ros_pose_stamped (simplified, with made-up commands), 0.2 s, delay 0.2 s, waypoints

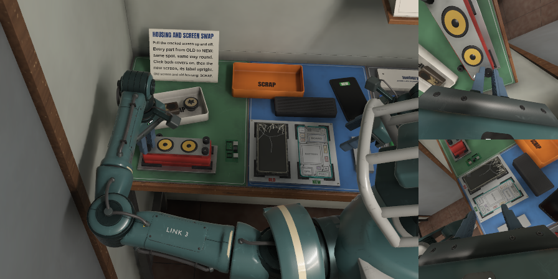R 349 -29 136, 30 51 -81, 86 -51 -1, 57. L 456 441 70, 0 0 -100, -66 75 0, 16. Base. Camera -308 417 1010, 62 -11 -77, -17 -98 0
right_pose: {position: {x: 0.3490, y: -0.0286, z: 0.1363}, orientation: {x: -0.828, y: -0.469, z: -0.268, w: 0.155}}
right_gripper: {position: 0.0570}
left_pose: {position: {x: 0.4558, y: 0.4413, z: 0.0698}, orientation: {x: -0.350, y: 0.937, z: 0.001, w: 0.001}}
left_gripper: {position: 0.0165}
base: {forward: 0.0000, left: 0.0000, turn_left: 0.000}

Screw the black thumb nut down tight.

right_pose: {position: {x: 0.3489, y: -0.0291, z: 0.1360}, orientation: {x: -0.828, y: -0.468, z: -0.268, w: 0.155}}
left_pose: {position: {x: 0.4558, y: 0.4407, z: 0.0707}, orientation: {x: -0.057, y: 0.998, z: 0.000, w: 0.002}}
left_gripper: {position: 0.0067}
